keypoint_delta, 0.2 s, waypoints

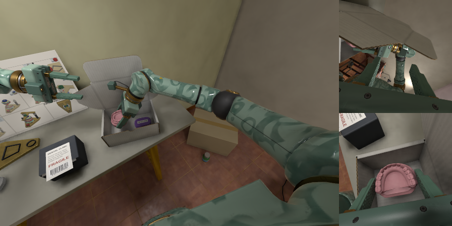R -216 429 339, -61 77 -19, -29 1 96, 75. L -319 274 349, 96 25 12, 22 -94 25, 59. Base. Camera 519, 0 76 65, 100 0 0

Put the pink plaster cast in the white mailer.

R492544502502498504501499483 L498497504496496521506490499 B500499500
